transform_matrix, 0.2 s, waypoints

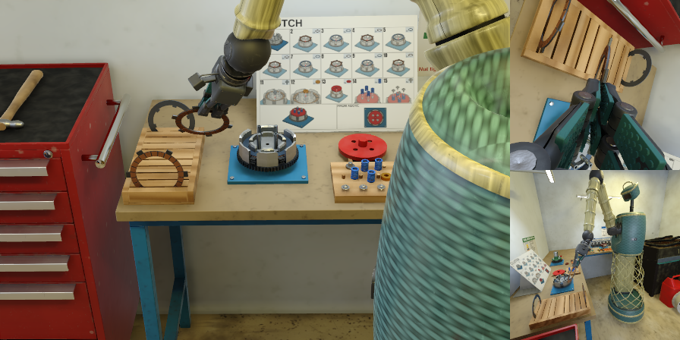R 658 -538 217, 52 -36 -78, 28 -79 55, 3. Base. Camera 103 688 895, 30 -80 -53, -94 -34 -3
matrix: 0.809 0.280 0.517 0.658 0.502 -0.788 -0.358 -0.538 0.307 0.549 -0.778 0.217; gripper: 0.003
base: 0.000 0.000 0.000

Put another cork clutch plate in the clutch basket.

matrix: 0.793 0.228 0.565 0.634 0.536 -0.703 -0.468 -0.557 0.290 0.674 -0.680 0.204; gripper: 0.000
